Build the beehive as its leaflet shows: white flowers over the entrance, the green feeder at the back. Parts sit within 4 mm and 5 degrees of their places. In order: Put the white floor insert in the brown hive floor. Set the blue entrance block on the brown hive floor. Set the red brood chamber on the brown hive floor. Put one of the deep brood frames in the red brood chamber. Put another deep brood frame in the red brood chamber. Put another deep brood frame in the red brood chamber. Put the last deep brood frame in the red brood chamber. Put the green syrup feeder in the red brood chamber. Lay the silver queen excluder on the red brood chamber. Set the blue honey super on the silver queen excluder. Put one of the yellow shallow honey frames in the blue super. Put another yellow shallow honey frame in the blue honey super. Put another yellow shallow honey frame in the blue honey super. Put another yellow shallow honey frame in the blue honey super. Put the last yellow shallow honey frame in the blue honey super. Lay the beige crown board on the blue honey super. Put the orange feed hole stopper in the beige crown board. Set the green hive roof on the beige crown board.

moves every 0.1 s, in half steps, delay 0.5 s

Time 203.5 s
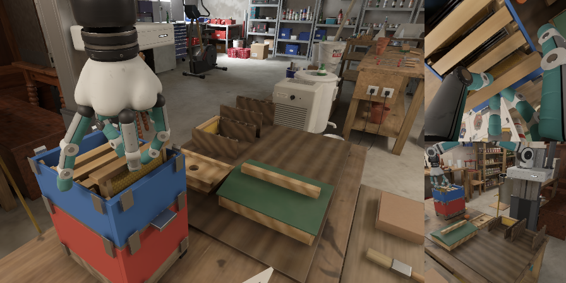C528 R471550331499600510585506448018t500482645i589471645m510513646r490513646l411471645e440457417

R501504503r498494498
hold
hold
R501502503t500506497m501496499r499497499
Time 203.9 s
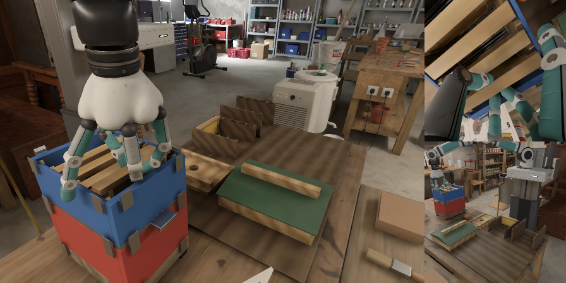C528 R471554331499600509585506448018t500482645i589471645m510513646r490512646l411471645e440459417

R501500503t500501500m500501500r500501500
R501498503t500499500
R501496503m501501500r499501500
R500492504t500500499m501501500r499502500
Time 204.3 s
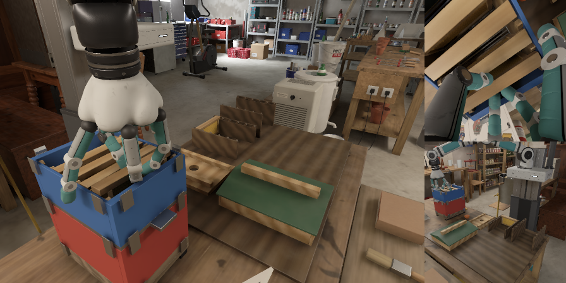C528 R471554331499600509585506448017t500481645i589471645m510513646r490512645l411471645e440459417

R500486504t500500499m502502500r498502500
R498472503t500497499m504504500r497505500
R499460509t500500499m501500500r499501500
R504454534t500500501i509497495m501502501r499502501l491497495
